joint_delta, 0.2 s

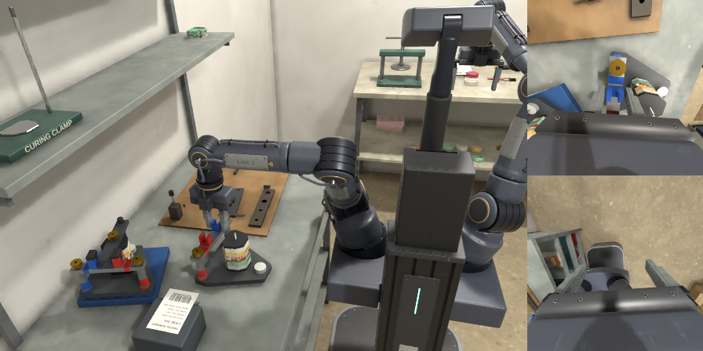R joints -27 19 4 55 -20 115 23, 417 -153 312, 0 0 -100, 0 -100 0, 110. L joints 19 -44 -63 88 -41 89 -99, -166 526 114, 0 1 -100, -14 -99 -1, 36. Torso joints 354. Base. Camera -953 124 799, 81 26 -53, 27 -96 -7

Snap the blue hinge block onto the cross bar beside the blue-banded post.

R500500500501500500500500 L500500500500500500500506 B500500500
